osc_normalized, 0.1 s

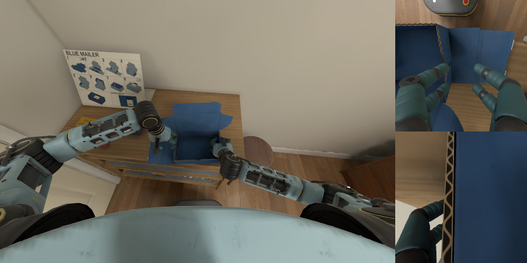R 426 -107 833, 76 4 -64, -5 100 1, 6, tips 18 -12 129, 19 10 128, -19 10 129, -19 -12 129. L 395 140 883, 5 -7 -100, -2 100 -7, 37, tips 19 27 131, 19 -26 131, -19 -27 131, -19 27 131. Base. Head 0 58. Camera 120 -2 1425, 53 0 -85, 0 -100 0

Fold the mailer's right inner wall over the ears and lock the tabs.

[-0.001, 0.004, 0.001, 0.000, 0.000, 0.000, 1.00, 0.000, 0.000, 0.000, 0.000, 0.000, 0.000, 0.000, 0.000, 0.000, 0.000, 0.000, 0.000, -0.009, 0.129, -0.041, -0.269, 0.008, -0.005, 0.21, 0.000, 0.012, 0.000, 0.000, -0.014, 0.000, 0.000, -0.011, 0.000, 0.000, 0.012, 0.000, 0.000, 0.000, 0.000, 0.000, 0.000]
